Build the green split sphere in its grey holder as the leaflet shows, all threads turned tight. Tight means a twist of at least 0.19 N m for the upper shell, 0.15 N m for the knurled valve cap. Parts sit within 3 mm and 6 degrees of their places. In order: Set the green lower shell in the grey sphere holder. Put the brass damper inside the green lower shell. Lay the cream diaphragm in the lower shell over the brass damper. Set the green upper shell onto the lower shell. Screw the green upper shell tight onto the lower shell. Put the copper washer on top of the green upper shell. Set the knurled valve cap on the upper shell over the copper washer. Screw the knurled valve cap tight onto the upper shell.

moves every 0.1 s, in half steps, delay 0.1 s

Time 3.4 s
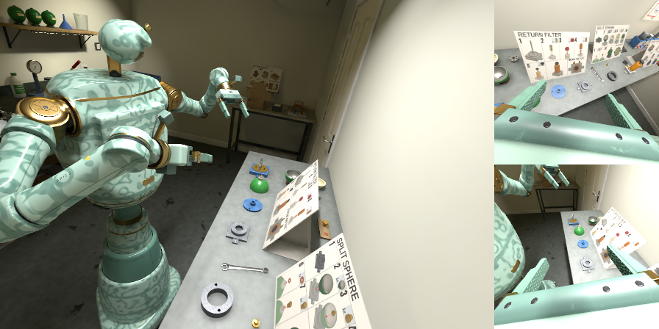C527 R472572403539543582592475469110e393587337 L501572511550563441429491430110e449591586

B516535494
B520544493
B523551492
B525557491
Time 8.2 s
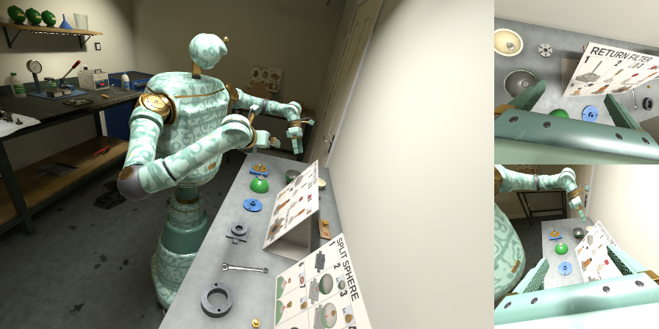C527 R525572445545543578589475462110e441587385 L585615527528587459457473414110e540580615

L523558532515480504500e507474500
L523556540516480502500e507480498
L522552544516482502500e504480501
L520550547514484501500e503484500
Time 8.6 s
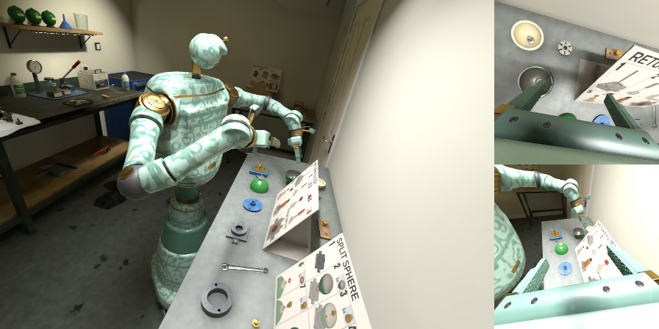C527 R525572445545543578589475462110e441586385 L590627534531591473470483406110e542575614

L518544549513484500500e500484503
L516540549513484500500e500484503
L514534548511486498500e499484504
L510530543510488500500e499486504
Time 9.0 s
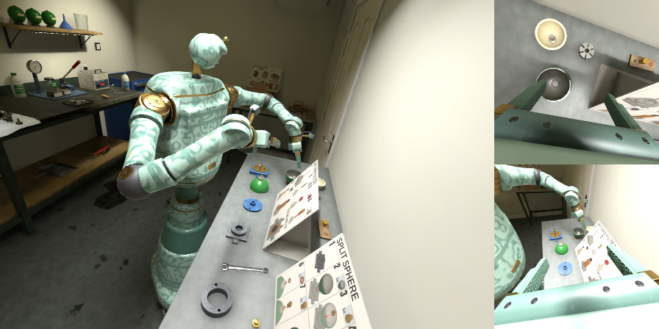C527 R525572445545543578589475462110e441586385 L594637545533593486482492402110e542571615

L510524540508488499500e500494500
L508520536508490499500e500496500
L504516531507492500500e499496502
L503510522506494499500e499496502
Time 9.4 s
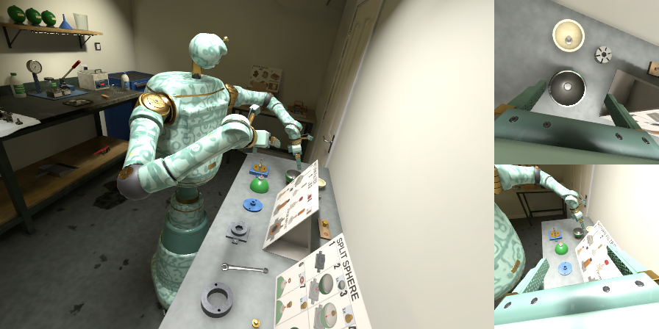C527 R525572445545543578589475462110e441586385 L596642553534594494489498401110e542569615

L504506515e500496500
L501504508e500498500
Le500500500
hold
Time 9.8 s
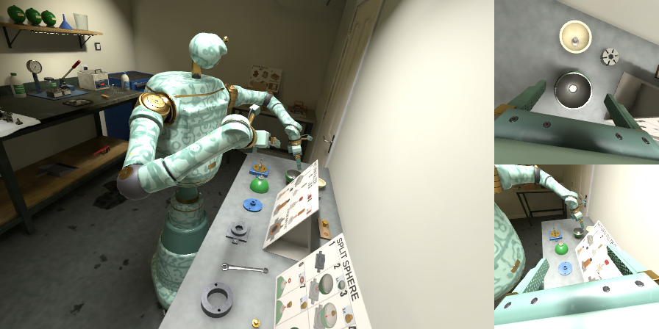C527 R525572445545543578589475462110e441586385 L597644556535594497491500400110e542569616

hold
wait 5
L497516500
L494534501500498500500
L494550501
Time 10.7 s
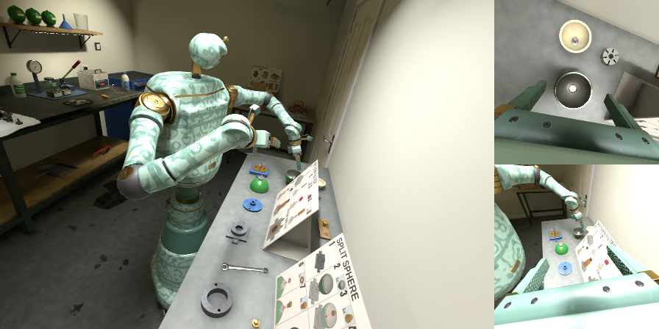C527 R525572445545543578589475462110e441586385 L596645556535594497491500400110e542569616

L497556500
L497548500
L497536500
L497526500
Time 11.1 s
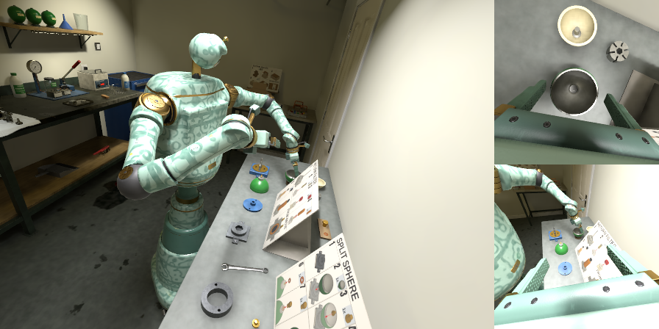C527 R525572445545543578589475462110e441586385 L596656556535594497492500400110e543573613

L499520502
L500512500
hold
L500498500502500501500
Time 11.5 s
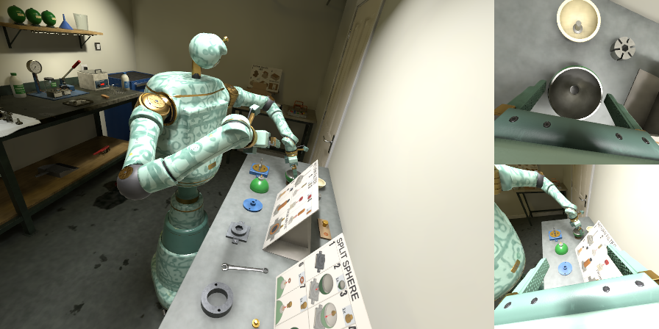C527 R525572445545543578589475462110e441586385 L596660556535594497492500400110e544575612

L499498502
hold
hold
hold
R492514484498504503500 L500498500500500500460
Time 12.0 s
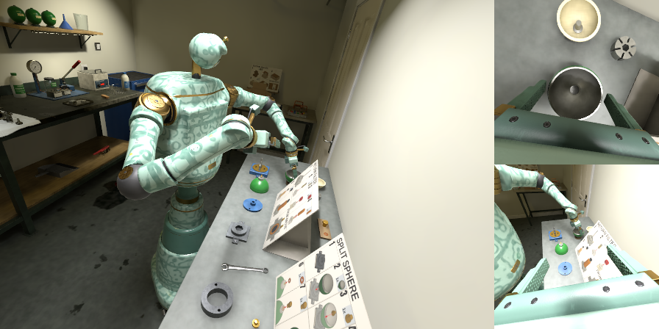C527 R525572445545543578589475462110e441586385 L596660556534594498492501400110e544575612

R484530468494508505500 L500496500500500500460
R474546445490514510500 L498478499500500500460
R467562430486518515500 L498456499498502499490
R462570421487520518500 L496424492497510498490
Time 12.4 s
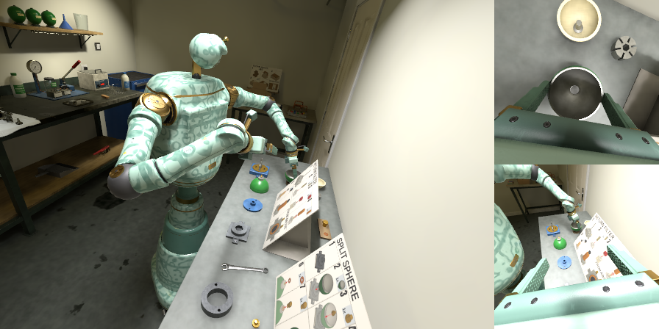C527 R523578439548548574588477458110e434586384 L595660556533594498492501400099e544575612

R457572418487520518500 L486402485497520500490
R457572418487520518500 L472402467496530499500
R460574417488522519500 L456422449494534501500
R458574416489522522500 L440452433494534501500
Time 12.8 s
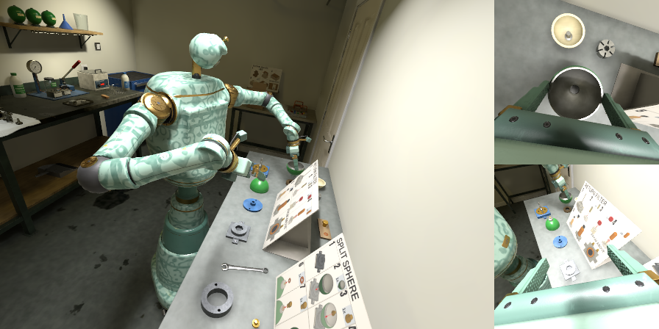C527 R514593421551561561583483447110e417582382 L593643552533594491479498402099e540569617

R458574416489520522500 L430476420494532501500e515496484
R458572419492520521500 L424492415496530502500e524498475
R458572419492522521500 L424498415496530502500
R459568422492520521500 L422500417496530502500
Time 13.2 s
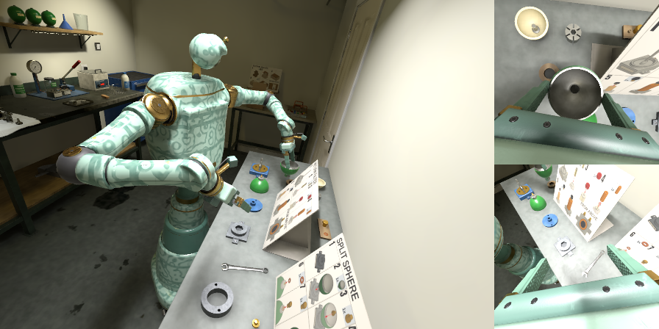C527 R506609404549572549576492435110e407577383 L579637537528594481456495410099e543568614

R461562428493518520500 L421500418496528502500
R471548446496514515500 L421500418496528502500
R479532464497510510500 L422500417496528502500
R489516482 L423500420496528502500e533514432
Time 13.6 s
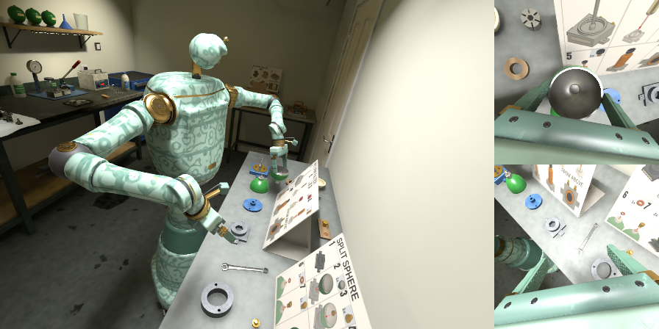C527 R499623389545580539567499426110e403575384 L562638519522594473438492422099e550571604

R495504496499502502500 L421500418495528504500e532512427
L421500418496528505500e530514420
R499498502 L421500418498528503500e526518412
L422500421498530503500e518518409
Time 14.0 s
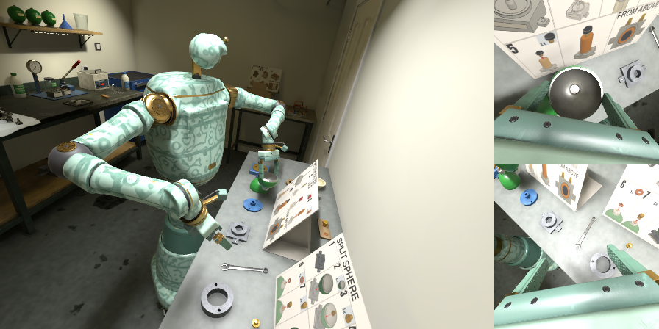C527 R497625386544582538565500424110e403575384 L546640501514593467424489436099e557575588

L422500421496530505500e513516410
L422498421496528505500e506516405
L422498421498526503500e502516404
L426498425498526503500e495514406
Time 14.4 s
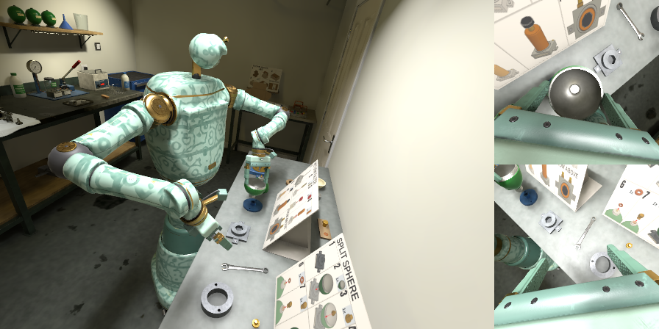C527 R497625386544582537565500424110e403575384 L529641484504593464412486454099e560579568

L432498431498526503500e490512417
L448496449498520503500e488508439
L467496468496512502500e492504461
L484496485e496502482
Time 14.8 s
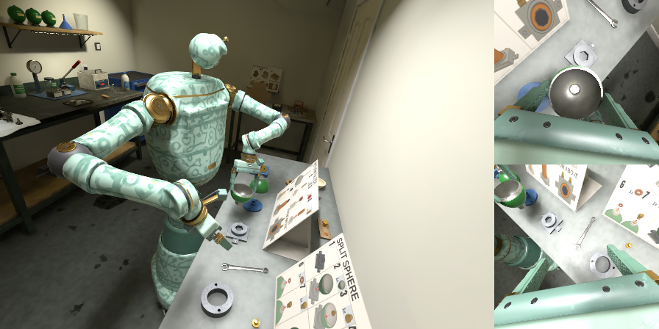C527 R497625386544582537565500424110e403575384 L515642470495593463406484471099e558582550

Le498502496
hold
hold
hold
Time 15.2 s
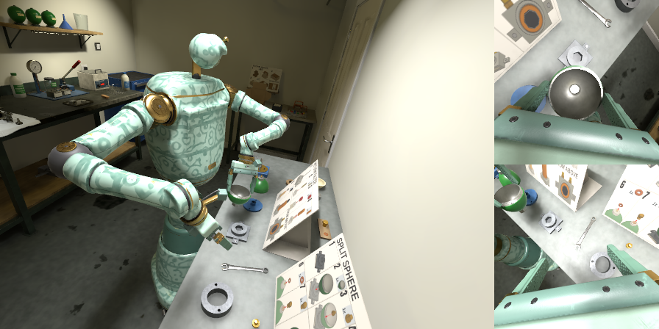C527 R497625386544582537565500424110e403575384 L513642468494593463405483473099e557583547

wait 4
R499498502
hold
hold
L501496486503494500500
L504498465505484496500
L505500446506476495500
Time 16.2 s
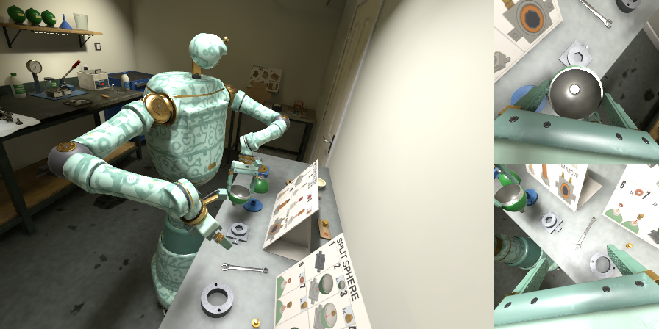C527 R497625386544582537565500424110e403575384 L514642467495593463406483471099e557583546

L508502436508470493500
L508502433508468493500
L508504436506468492500
L506512445506468492500e462486427
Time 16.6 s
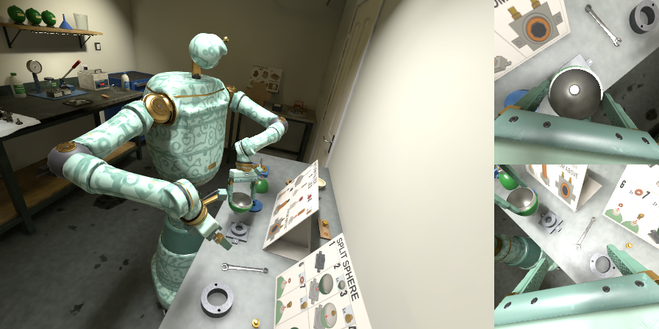C527 R497625386544582537565500424110e403575384 L515644453507595470413491451099e551582530

L505520456504470491500e462482434
L505522474502476491500e469492454
L503522490502482494500e479498472
L500520500501488496500e487496480
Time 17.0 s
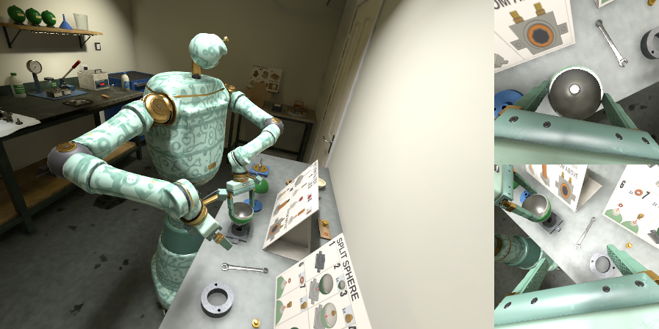C527 R497625386544582538565500424110e403575384 L517649443519595476426498433099e544580517

L500516503500494497500e492494487
L499514502
L499510502
L498504503
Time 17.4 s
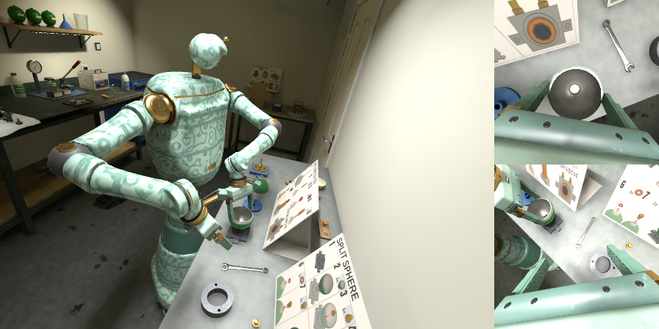C527 R497625386544582538565500424110e403575384 L517654443522595478429500429099e541580514

hold
hold
hold
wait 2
L499492502
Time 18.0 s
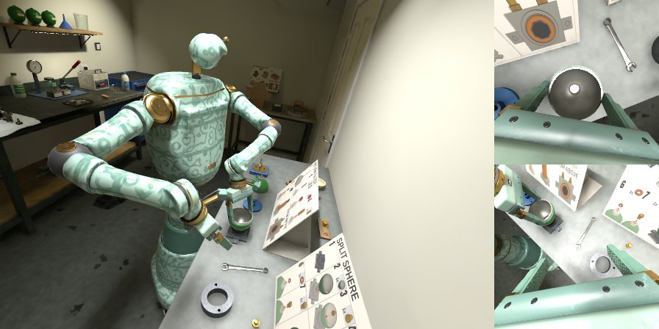C527 R497625386544582538565500424110e403575384 L517655443522595478429500429099e541581514

hold
hold
hold
L499498502
L499504502
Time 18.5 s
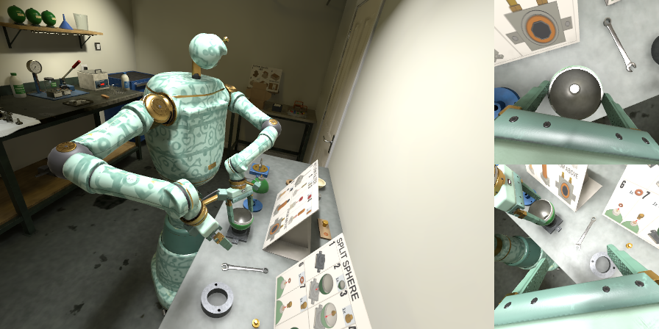C527 R497625386544582538565500424110e403575384 L517655443522595478429500429099e541581514

L498506503
L499504502
L497500500
hold
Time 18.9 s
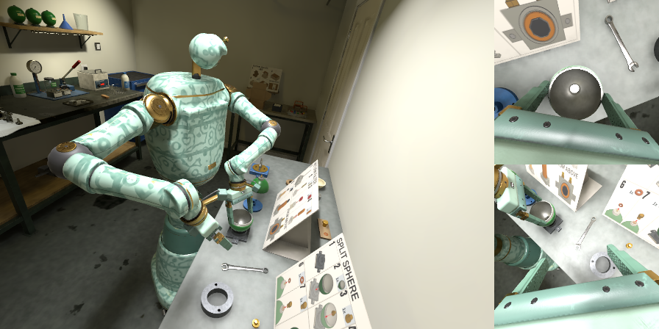C527 R497625386544582538565500424110e403575384 L517657443522595478429500429099e541582514

L497496500500500500500
hold
hold
R501482498499508504500 L499500502500500500511
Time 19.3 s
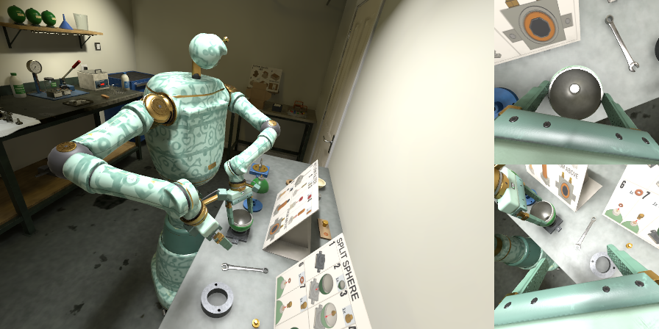C527 R497625386544582538565500424110e403575384 L517657443523595479430501429099e541582514

R504468495500518510500 L499496502
R511470488499526514500 L499480502499498502500
R520482480498532516460 L502460504498498503500
R532504471498534516460 L513438512492496507500
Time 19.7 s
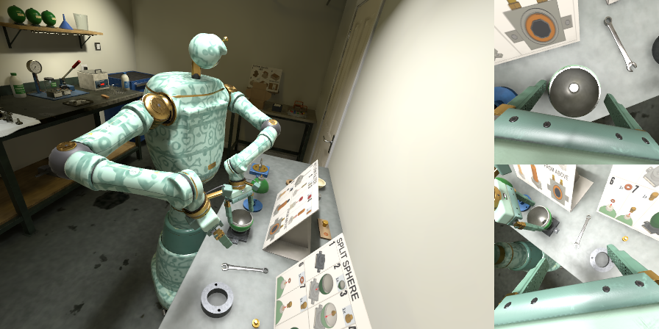C527 R499620384542585531554504416110e404575383 L517654443522595478430500429110e541581514

R541524466499534514460 L527426528489494512500
R546538462498534513500 L546436549489492512500
R547546460496534512500 L561454568491490508500
R547550460494536511460 L568466579495488504500
